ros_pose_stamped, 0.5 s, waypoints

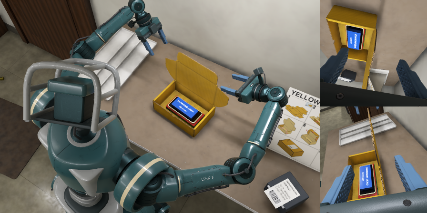R 592 -156 294, -1 92 -39, 100 1 0, 67. L 585 220 242, 0 -54 -84, 100 0 0, 80. Base. Camera -147 -510 1366, 38 38 -84, 67 -74 -4
right_pose: {position: {x: 0.5921, y: -0.1561, z: 0.2944}, orientation: {x: -0.588, y: -0.591, z: -0.389, w: 0.392}}
right_gripper: {position: 0.0667}
left_pose: {position: {x: 0.5848, y: 0.2197, z: 0.2421}, orientation: {x: 0.678, y: 0.679, z: -0.198, w: 0.199}}
left_gripper: {position: 0.0795}
base: {forward: 0.0000, left: 0.0000, turn_left: 0.000}

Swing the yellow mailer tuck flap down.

right_pose: {position: {x: 0.5966, y: -0.0988, z: 0.2705}, orientation: {x: -0.594, y: -0.585, z: -0.375, w: 0.405}}
right_gripper: {position: 0.0342}
left_pose: {position: {x: 0.5849, y: 0.2199, z: 0.2420}, orientation: {x: 0.678, y: 0.679, z: -0.198, w: 0.199}}
base: {forward: 0.0001, left: 0.0002, turn_left: 0.000}
